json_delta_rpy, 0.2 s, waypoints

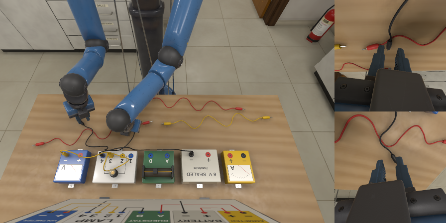R 428 -248 916, 6 -26 -96, 55 -80 25, 23. L 439 -41 870, -34 1 -94, -21 -97 6, 23. Base. Camera 754 112 1577, -48 0 -88, -1 100 0

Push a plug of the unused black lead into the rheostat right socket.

{"right": {"position": {"x": -3.1, "y": -6.3, "z": -10.2}, "rotation": {"roll": -2.7, "pitch": 3.7, "yaw": 0.2}}, "left": {"position": {"x": 0.3, "y": -2.6, "z": -7.4}, "rotation": {"roll": 2.8, "pitch": 4.4, "yaw": -1.5}}, "base": {"forward": 0.1, "left": 0.1, "turn_left": 0.0}}
